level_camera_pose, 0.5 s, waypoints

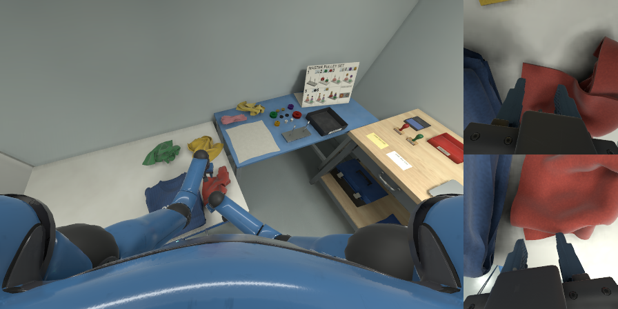R -96 894 233, -14 98 15, 72 0 69, 44. L -155 893 417, 0 100 0, 100 0 2, 44. Base. Head 0 57. Camera 1756, 0 84 54, 100 0 0
R476724308486598515572500569044 L461723354500600500600500502044 B500500500 E500500

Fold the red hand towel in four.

R476733309485598516572500569044 L462734355500600500600500501044 E501500
